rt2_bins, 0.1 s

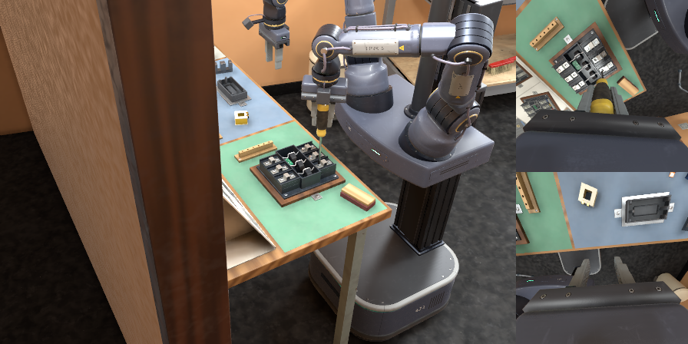R 340 -290 1028, 0 0 -100, 0 -100 0, 45. L 417 96 1062, 0 1 -100, -78 62 0, 29. Base. Camera 1146 1092 1915, -36 -67 -64, -88 48 0

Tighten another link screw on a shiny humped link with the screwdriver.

0 128 128 128 128 128 128 150 128 128 128 128 128 87 254 128 128 128
